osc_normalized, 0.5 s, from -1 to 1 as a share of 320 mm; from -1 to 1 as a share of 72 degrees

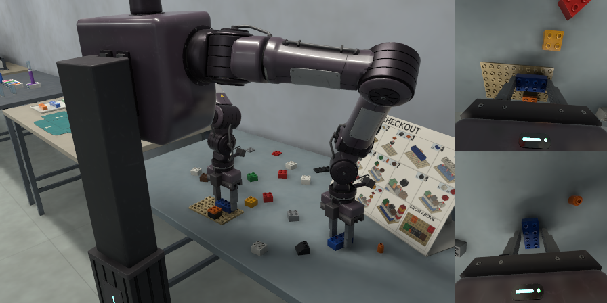R 306 -375 20, -1 0 -100, -36 -93 0, 44. L 272 -4 32, 0 1 -100, -12 -99 -1, 62. Base. Camera -574 -754 658, 70 61 -37, 63 -77 -7

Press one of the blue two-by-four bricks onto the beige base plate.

[-0.002, 0.000, -0.001, 0.001, -0.005, 0.000, 0.21, -0.001, 0.000, -0.015, 0.000, 0.000, 0.000, 0.05, 0.000, 0.000, 0.000]
